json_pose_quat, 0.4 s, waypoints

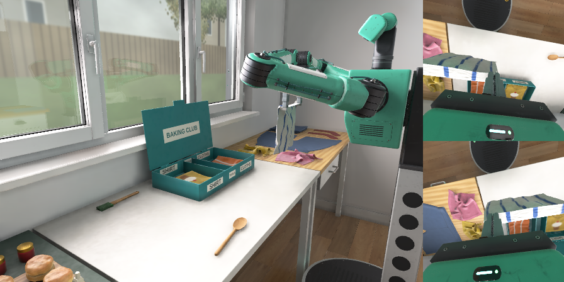R 406 -71 390, 0 -1 -100, 1 100 -1, 3. L 405 130 388, 0 1 -100, 1 100 1, 3. Base. Camera -59 1398 543, 55 -80 -24, -82 -57 0
{"right": {"position": [0.406, -0.071, 0.390], "rotation": [0.002, -0.004, -1.000, 0.007], "gripper": 0.003}, "left": {"position": [0.405, 0.130, 0.388], "rotation": [0.002, -0.004, -1.000, -0.006], "gripper": 0.003}, "base": [0.000, 0.000, 0.000]}

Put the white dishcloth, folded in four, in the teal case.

{"right": {"position": [0.406, -0.070, 0.321], "rotation": [0.001, -0.007, -1.000, 0.008], "gripper": 0.002}, "left": {"position": [0.405, 0.130, 0.318], "gripper": 0.004}}
